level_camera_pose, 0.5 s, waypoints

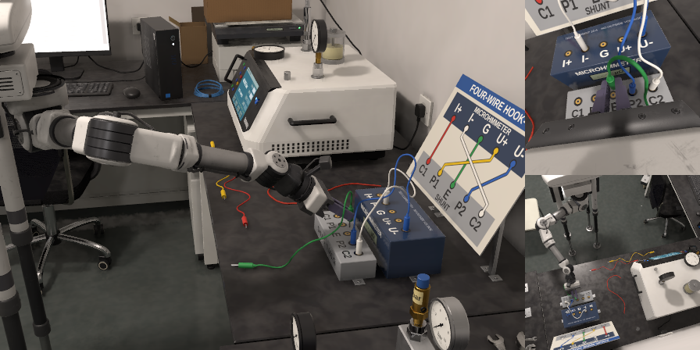R 193 691 1261, 81 58 13, 16 0 -99, 11. Camera 804, 0 42 91, 100 1 0
R548673565581558513516500401011

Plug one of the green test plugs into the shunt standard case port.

R548678567581558514516500401000
